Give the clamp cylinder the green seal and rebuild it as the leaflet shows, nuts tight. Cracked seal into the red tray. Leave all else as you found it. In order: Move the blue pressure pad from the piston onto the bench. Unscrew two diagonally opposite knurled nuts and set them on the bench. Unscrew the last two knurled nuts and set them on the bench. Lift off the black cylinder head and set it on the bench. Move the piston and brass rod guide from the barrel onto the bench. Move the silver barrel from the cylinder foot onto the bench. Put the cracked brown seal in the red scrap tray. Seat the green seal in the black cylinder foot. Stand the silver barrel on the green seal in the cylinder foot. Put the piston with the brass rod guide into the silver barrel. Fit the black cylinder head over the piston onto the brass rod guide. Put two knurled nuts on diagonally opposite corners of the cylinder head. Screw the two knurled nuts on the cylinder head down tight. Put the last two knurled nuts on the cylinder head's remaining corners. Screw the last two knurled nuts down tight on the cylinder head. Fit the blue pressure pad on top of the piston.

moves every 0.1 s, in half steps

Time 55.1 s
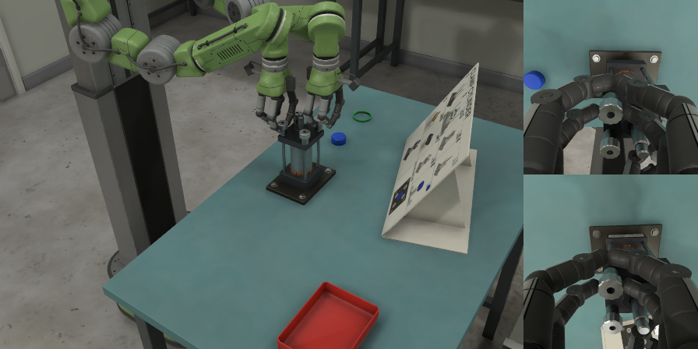C537 R498686548500600500551500586000t518493642i518504640m482518646r482482646e428649568 L528686547500600500449500414000t519507643i518496641m482482646r482518646e482636608

R493496485499388498500i500488494 L502498519500388500500t500491495
R496498485499388498500 L499498518500390500500r500472487
R499498486500390500500r500528487 L498498520500390500500
R504498486500390500500 L492498519500390500500
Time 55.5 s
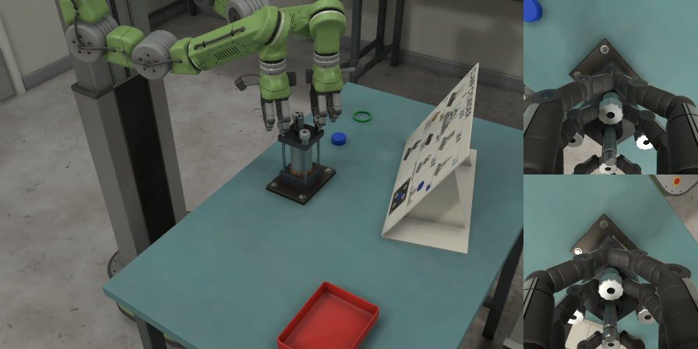C537 R498686544500600500472500596000t518492642i518503641m482518646r482482646e427645566 L529685550500600500527500404000t519507642i518496641m482482646r482518646e482641610

R507498487499390498500i500489494 L490498516500388500500t500492496
R510498490499390498500t500504499i500495498m500479492r500522491 L486498514500390500500t500496498i500506497m500521491r500478491
R509496492499404498500t500494502i500507503m500492497r500508497 L486498511501406502500t500505502i500494503m500509497r500491497
R500498500499480498500t500484504i500520505m500506500r500494500 L495500504501480502500t500517504i500480505m500494500r500505500e503506495
